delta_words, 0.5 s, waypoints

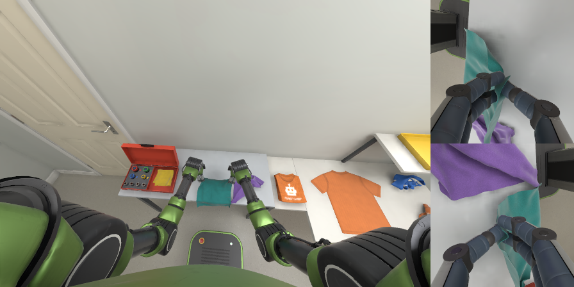R 108 924 367, -15 96 -22, -20 -24 -95, 0, tips 0 -4 145, 12 3 147, -12 3 147. L -90 924 381, 13 96 -23, -7 24 97, 0, tips 0 4 146, 12 -6 148, -12 -3 147. Base. Camera 1036, 0 81 59, 100 0 0

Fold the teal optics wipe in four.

R right 3 down 25 away 37 tipaway 2t500521488i500482490m500482490 L right 3 down 24 away 37 tipaway 2 open 1t500476486i500521489m500518491 B500500500
